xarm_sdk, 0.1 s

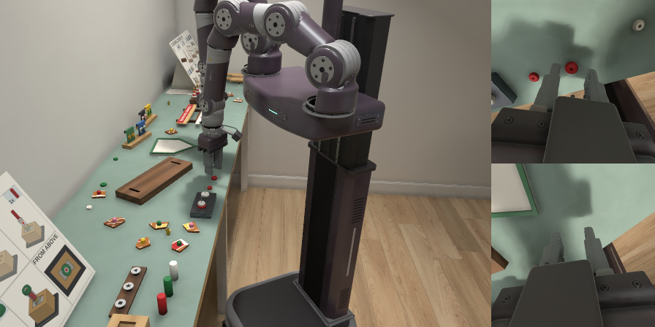R 161 -404 88, 0 0 -100, -91 -42 0, 32. L 246 -151 40, 1 1 -100, -87 -50 -1, 36. Base. Camera 656 983 678, -37 -81 -46, -91 42 1
right.set_servo_cartesian([161.2, -403.8, 88.4, -179.7, 0.1, -65.2])
right.set_gripper_position(286)
left.set_servo_cartesian([246.4, -151.0, 39.8, -179.3, 0.0, -60.0])
left.set_gripper_position(324)
base.move(0.0, 0.0, 0.0)

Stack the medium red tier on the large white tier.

right.set_servo_cartesian([160.9, -404.8, 88.5, -180.0, 0.0, -65.2])
left.set_servo_cartesian([246.7, -151.4, 39.0, -179.6, -0.3, -60.0])
base.move(0.2, 0.0, 0.0)
